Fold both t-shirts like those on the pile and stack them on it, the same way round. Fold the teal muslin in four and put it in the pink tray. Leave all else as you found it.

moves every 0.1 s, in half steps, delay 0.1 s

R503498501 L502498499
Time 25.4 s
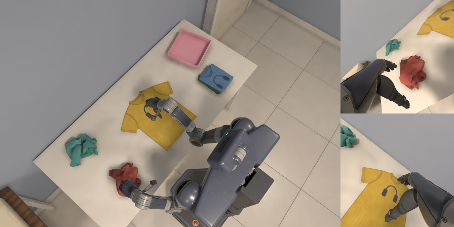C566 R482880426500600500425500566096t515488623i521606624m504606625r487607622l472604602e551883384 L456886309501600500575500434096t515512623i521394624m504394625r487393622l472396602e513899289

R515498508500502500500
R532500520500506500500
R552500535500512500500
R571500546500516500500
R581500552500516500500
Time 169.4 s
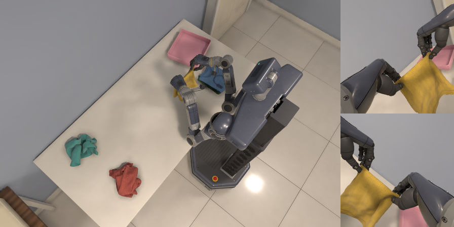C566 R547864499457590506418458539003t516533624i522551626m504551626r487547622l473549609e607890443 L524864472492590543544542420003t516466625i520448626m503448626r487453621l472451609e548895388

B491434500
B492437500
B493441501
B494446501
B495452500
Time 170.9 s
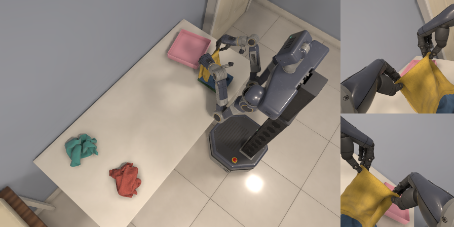C566 R589864536457590506418458539003t516533624i522551626m504551626r487547622l473549609e652890483 L566864509492590543544542421003t516466625i520448626m503448626r487453621l472451609e593895428

hold
hold
hold
hold
hold
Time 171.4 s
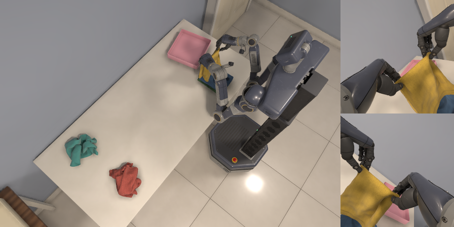C566 R589864536457590506418458539003t516533624i522551626m504551626r487547622l473549609e652890483 L566864509492590543544542421003t516466625i520448626m503448626r487453621l472451609e593895428

hold
hold
hold
hold
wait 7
R502500504502500504500 L502500504504500503500
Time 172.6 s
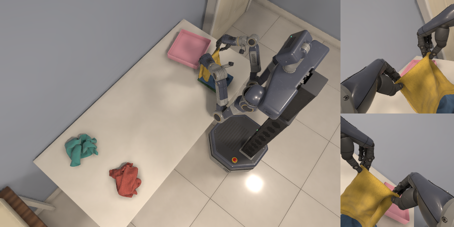C566 R589864536457590506418458539003t516533624i522551626m504551626r487547622l473549609e652890483 L566864509492590543544542421003t516466625i520448626m503448626r487453621l472451609e593895428

R500502509506500508500 L499502507506498508500
R497506512510498511500 L499506512508498512500
R494506516511498514500 L498506514511498514500
R493508519512498516500 L496508515512498516500
R495508518512498516500 L496508515511498514500
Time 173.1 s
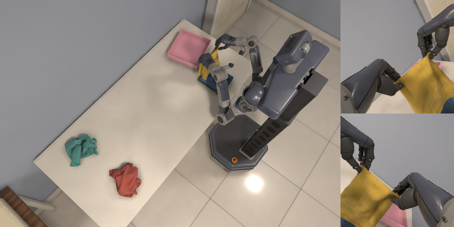C566 R587865540449585512422448535003t516533624i522551626m504551626r487547622l473549609e658894484 L565865513483585549541552425003t516466625i520448626m503448626r487453621l472451609e598898426

R495508518511498517500 L496508515513498514500
R493508517512498516500 L494508516514496515500
R493508517512498516500 L496508515512496516500
R493508517512498516500 L496508515511498514500
R493508519511498514500 L494508516513498514500
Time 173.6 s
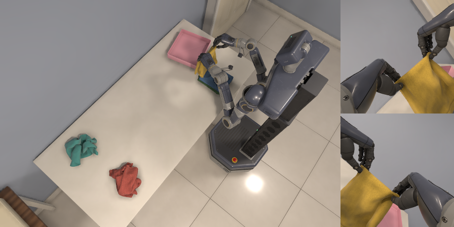C566 R584868545437575520430434526003t517533624i522551626m504551626r487547622l473549609e672899487 L563868518471576558534565432003t516466625i520448626m503448627r487453621l472451609e609900420

R495506518511498514500 L496506515513498514500
R495506513509498514500 L496506511511498513500
R497504508506498508500 L499504507507498510500
R500500504504500505500
hold
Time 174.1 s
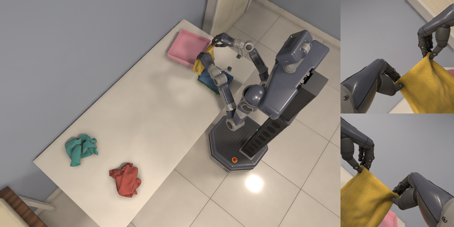C566 R583869549429566524437425519003t517533624i522551626m504551627r487547622l473549609e680900490 L561869521462567564528574439003t516466625i520448626m503448627r487453621l472451609e615901417

hold
hold
hold
hold
hold
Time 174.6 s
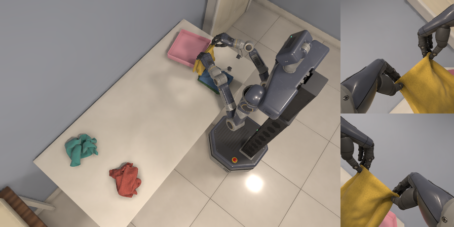C566 R583869550429566525437425519003t517533624i522551626m504551627r487547622l473549609e681900490 L561869521462567564528574439003t516466625i520448626m503448627r487453621l472451609e615901417

hold
hold
hold
hold
hold
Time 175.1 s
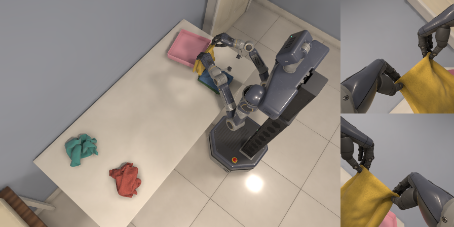C566 R583869549429566525437425519003t517533624i522551626m504551627r487547622l473549609e681900490 L561869521462567564528574439003t516466625i520448626m503448627r487453621l472451609e615901417

R495504503 L493504503
R488508508 L486508509
R482516513 L480516514
R479522517 L478522515
R486528511 L485528510
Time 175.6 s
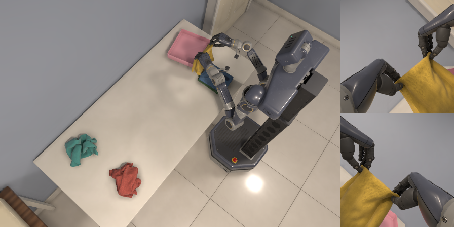C566 R579872552429566525437425519003t517533624i522551626m504551627r487547622l473549609e678900490 L558872524462567564528574439003t516466625i520448626m503448627r487453621l472451609e613901418

R495534504 L495534504
R508532494 L508534494
R520528486 L520528486
R526524481 L526524481
R529520477 L528520480
